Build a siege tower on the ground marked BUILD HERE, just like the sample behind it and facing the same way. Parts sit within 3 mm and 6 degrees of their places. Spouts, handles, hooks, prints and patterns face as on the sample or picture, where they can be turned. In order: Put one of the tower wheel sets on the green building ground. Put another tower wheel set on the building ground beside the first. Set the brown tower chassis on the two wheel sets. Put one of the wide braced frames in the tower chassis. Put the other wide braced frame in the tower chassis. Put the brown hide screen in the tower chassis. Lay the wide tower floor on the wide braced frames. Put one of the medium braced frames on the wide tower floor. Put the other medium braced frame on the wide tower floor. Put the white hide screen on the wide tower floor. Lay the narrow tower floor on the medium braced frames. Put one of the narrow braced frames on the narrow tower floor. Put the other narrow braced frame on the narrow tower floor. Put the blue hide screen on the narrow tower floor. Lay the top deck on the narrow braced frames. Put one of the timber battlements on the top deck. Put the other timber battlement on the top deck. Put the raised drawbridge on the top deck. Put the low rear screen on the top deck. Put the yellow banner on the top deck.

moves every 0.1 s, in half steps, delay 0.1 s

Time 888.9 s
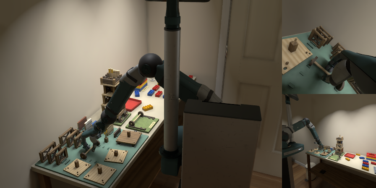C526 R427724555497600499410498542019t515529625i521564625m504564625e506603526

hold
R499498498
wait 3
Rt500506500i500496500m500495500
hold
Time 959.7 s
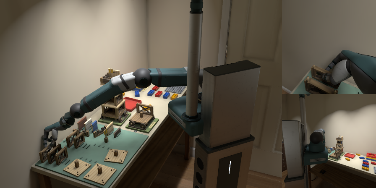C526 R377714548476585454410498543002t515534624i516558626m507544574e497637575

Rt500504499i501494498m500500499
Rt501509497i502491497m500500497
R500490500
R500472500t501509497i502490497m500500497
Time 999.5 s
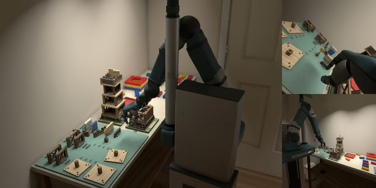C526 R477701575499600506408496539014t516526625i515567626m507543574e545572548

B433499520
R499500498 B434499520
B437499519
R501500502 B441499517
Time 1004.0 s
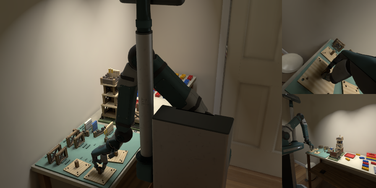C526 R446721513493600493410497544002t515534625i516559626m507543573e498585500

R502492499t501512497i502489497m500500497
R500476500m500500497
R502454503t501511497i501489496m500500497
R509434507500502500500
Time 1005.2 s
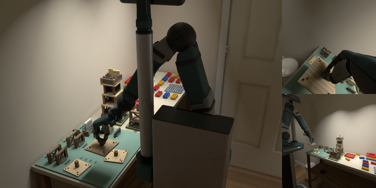C526 R450685518493599493413497549001t515535625i516558626m507544564e531565490

hold
hold
R500500500500500500500
B502500500
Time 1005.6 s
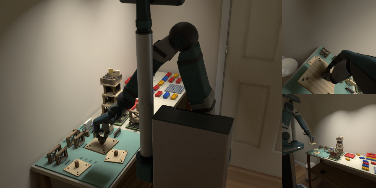C526 R450684518493600493413497549002t515535625i516558626m507545563e533565489

B508500501
R501500502 B516500501
B526500502
B534500503
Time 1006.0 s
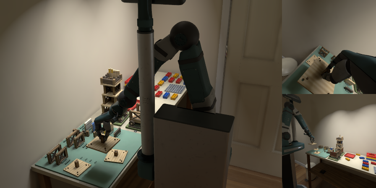C526 R452684522493600493413497549002t515535625i516558626m507545563e535565492

B542500504
B549500504
B555500505
B561500506
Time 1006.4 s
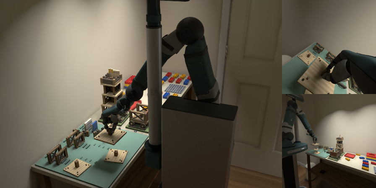C526 R459684538493600493412497548002t515535625i516558626m507545563e541565508

B565501506
B568501506
B571500505
B572500505
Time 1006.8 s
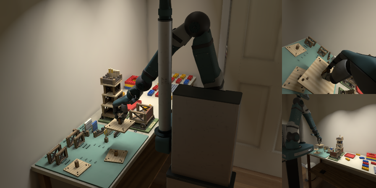C526 R469684562493600493411497546002t515535625i516558626m507545563e552565532

B572501507
B571501507
B569500505
B566500504
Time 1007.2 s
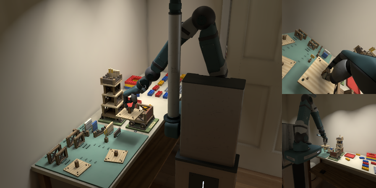C526 R480684588493600493411497545002t515535625i516558626m507545563e563565560

B561500506
B556500506
B549500505
B543500504
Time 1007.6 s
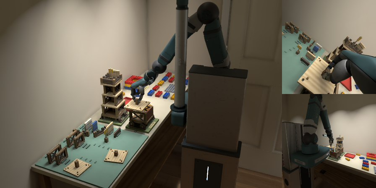C526 R489684611493600493410497543002t515535625i516558626m507545563e572565585

B535500503
B527500502
B518500502
B509500501
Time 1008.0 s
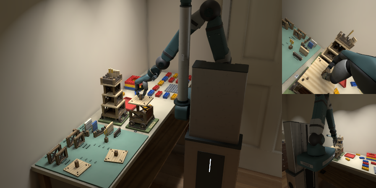C526 R493684623493599492410497543002t515535625i516558626m507545563e577565599

hold
hold
R497520499498502501500
R496538500
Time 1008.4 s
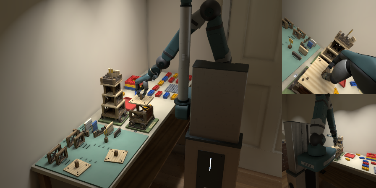C526 R493684624493599493410497543002t515535625i516558626m507545563e578565601

R496546500497502499500
R499540498
R502524499
hold
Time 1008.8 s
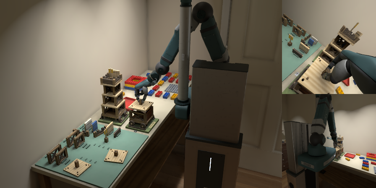C526 R493693624494599491410498544002t515535625i516558626m507545563e570568604

hold
hold
R501502502501500502500
R501504502
R501506502
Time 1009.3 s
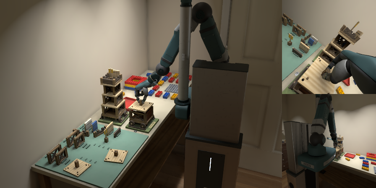C526 R493694624493599492410497544002t515535625i516558626m507545563e569568605

R500508500
R500510500
R502512499
R502512499
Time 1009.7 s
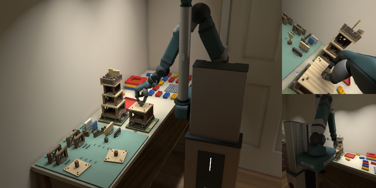C526 R493696624493599492410497544002t515535625i516558626m507545563e567569605

R503512501
R501508502
hold
hold
R500500500
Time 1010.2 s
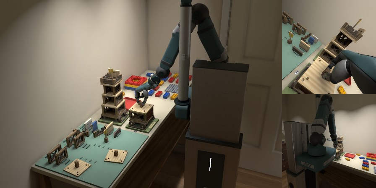C526 R493697624492599492410497544002t515534625i516558626m507545563e565569606

hold
hold
hold
R500500500
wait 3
Rt501508498i501493498
R500504500t500502499i500498499
R503506501t500499500i500501500
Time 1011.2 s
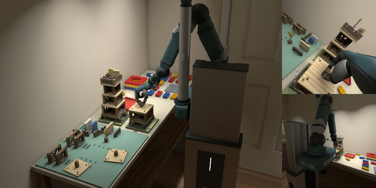C526 R493697624493599492410497544002t515534625i516558626m507545563e566569606

Rt500497500i500503500
Rt500495500i499505500m500500501
Rt500493500i499508500m500499505
Rt500495500i499506500m500499504
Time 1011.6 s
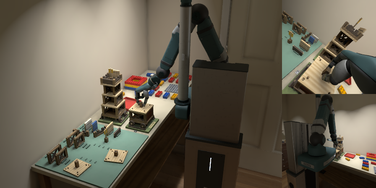C526 R493698624493599492410497544008t515530625i515563626m507545564e565570606

Rt500498500i500502500m499499507
hold
Rm500500505
hold
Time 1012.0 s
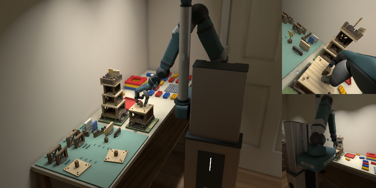C526 R493698624493599492410497544013t515527625i515567626m506543571e565570606

Rm500500502
R500496500m500500502
R500480500
R500464500
R500454500
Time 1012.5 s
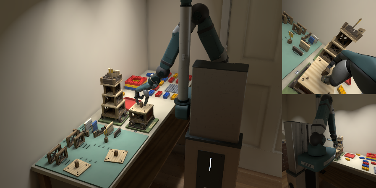C526 R493696624493599492410497544013t515527625i515566626m506543574e567569605

R494450501497504502500
R477450504491512508500
R460456507486520513500
R452462509483524515500
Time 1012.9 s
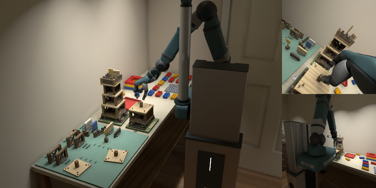C526 R491686624490599489412496548013t515527625i515566626m507543574e575566603

R454468508483524515500
R464476505486518513500
R477482504492512510500
R488492503496506505500
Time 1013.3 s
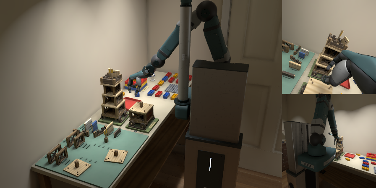C526 R481679626478596480421495561013t515527625i515566626m507543574e574566603

hold
R500500500
hold
B500500501
B503500510
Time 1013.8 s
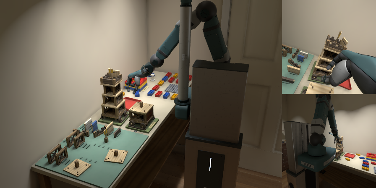C526 R480678626475595479423494564013t515527625i515566626m507543574e574566603

B509500525
R500500500 B515501542
R500500500 B519501555
B522501564
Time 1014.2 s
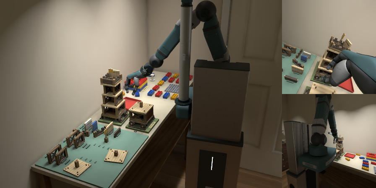C526 R478678621477595478419494558013t515527625i515566626m507543574e573566605

R501500497 B524502570
B524502572
B523501566
B520501556
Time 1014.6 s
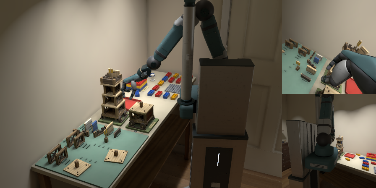C526 R475678607482595473409494541013t515527625i515566626m507543574e572566610

B516501547
R500500500 B511501532
B506500515
R501500502500502500500
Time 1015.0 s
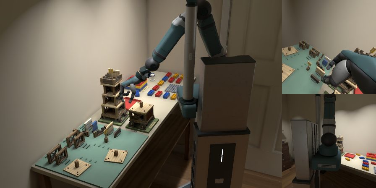C526 R474678597486595471404494528013t515527625i515566626m507543574e570566613

hold
hold
R500498500500500500500
hold
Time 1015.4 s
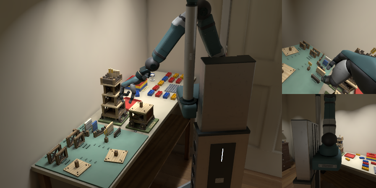C526 R474678597486595471404494528013t515527625i515566626m507543574e570566614

R500500500
hold
hold
R481506495498502501500
R459512489497502502500
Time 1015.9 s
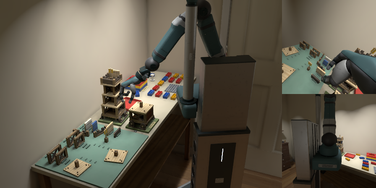C526 R474678597486595471404494528013t515527625i515566626m507543574e570566614

R434522483494504501500
R416526480492506502500
R407530476492506502500
R404530475492506502500
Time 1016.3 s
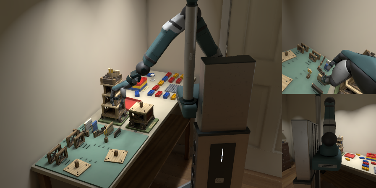C526 R459682593484593467405495531013t515527625i515566626m507543574e558571612

R402530476490506503500
R402530476490506503500
R401530474490506503500
R401530474490506503500
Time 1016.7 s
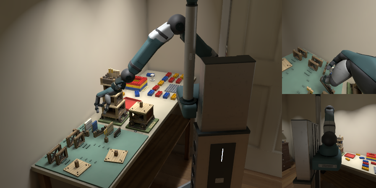C526 R438689587482590462406496535013t515527625i515566626m507543574e541582609

R402530476490506503500
R404530478490508503500
R402530476489508504500
R405532477491506505500
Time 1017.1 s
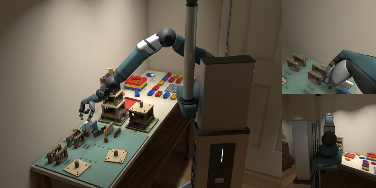C526 R417695581479587456408498540013t515527625i515566626m507543574e527597606

R422540481493506504500
R441550486493504504500
R468550493
R487542498
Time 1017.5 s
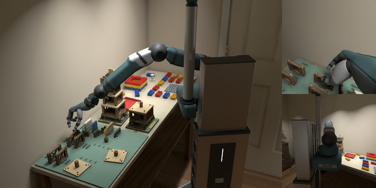C526 R402705577476585453410498543013t515527625i515566626m507543574e517614604

R498522501
hold
hold
hold
hold
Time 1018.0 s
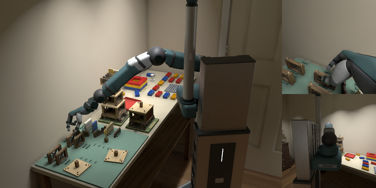C526 R402709577475585453410498543013t515527625i515566626m507543574e515620604

R501510502
R499522503
R498528501
R500526500
R502516499499500498500
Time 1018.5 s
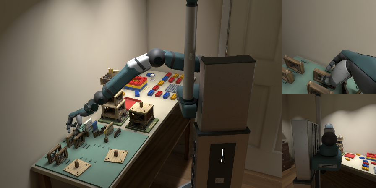C526 R401712577475585453410497543013t515527625i515566626m507543574e514622604

hold
R501500502500500500500
hold
hold
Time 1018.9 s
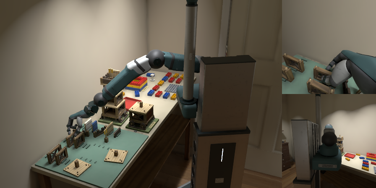C526 R401715577475585453410498543013t515527625i515566626m507543574e514624604

Rt500506500i500494500
hold
Rt500506500i500494500
Rt500506500i501493500
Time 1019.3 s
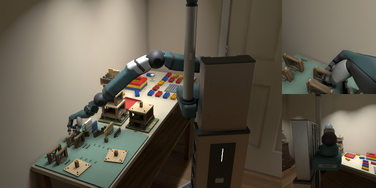C526 R401715577475585453410498543005t515532625i515561626m507543574e514624604

Rt500505500i501494500
Ri501495500
Rt501505498i501495498m500500499
Rt501509497i501491497m500500497
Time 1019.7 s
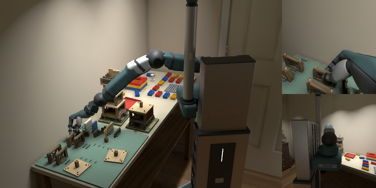C526 R401715577475585453410498543001t515534625i516558626m507543574e514623604

R502498499t501510496i502490496
R502482499t501511496i502489496m500500497
R502462499t501511497m500500497
R507442500m500500497
R516434504
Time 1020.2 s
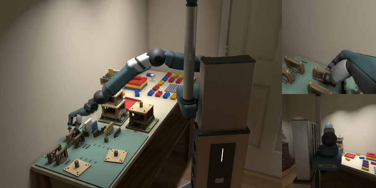C526 R402710577475585453410498543000t515535624i517557626m507543570e515621604

R532432507m500500497
R549436508
R567448512m500500497
R580462514
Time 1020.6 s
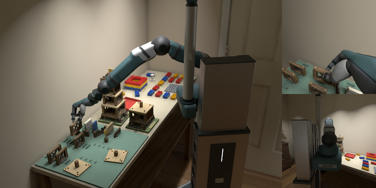C526 R410696579475585453410497544000t515535625i517557626m507543567e521607605

R585472515m500500497
R584480516
R565486513501500497500
R543492507m500501499
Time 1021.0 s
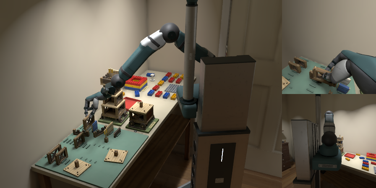C526 R427690582475585453410497544000t515535625i517557626m507543564e532591607

R522496501
R507500500500500500500
R502500499
hold
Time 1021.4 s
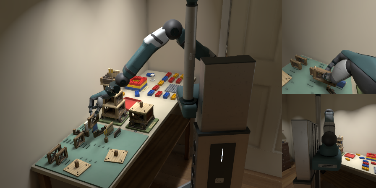C526 R431690583475585453410498544001t515535625i517557626m507544563e535587607

hold
hold
B499500499
B495500496
B489500492
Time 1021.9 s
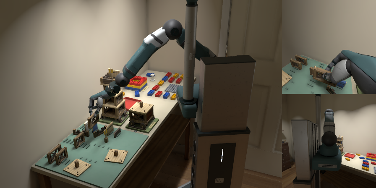C526 R431690583475585453410498544001t515535625i517557626m507544563e535588607

B482500487
B476500482
Rt502511497m500501500 B470501478
R501500502 B465501474
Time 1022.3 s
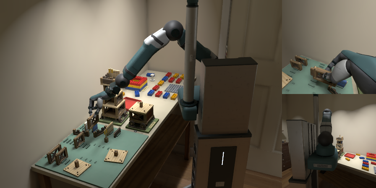C526 R431690581473585454412498547001t515535625i517557626m507544563e536588602

B459501471
B454501468
B450502464
B446502461
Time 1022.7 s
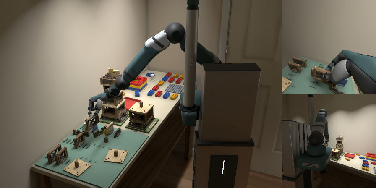C526 R430690578469585457417498555001t516535625i517557626m507545563e536587591

B441502459
B437503457
R500500500 B434503453
B431503453
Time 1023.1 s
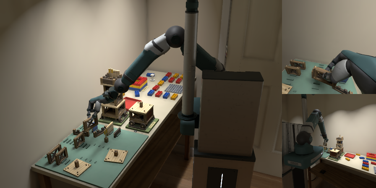C526 R429690574464585461424498565001t516535625i517557626m507545563e536587573

B429503452
B427504449
B426504448
B425504449
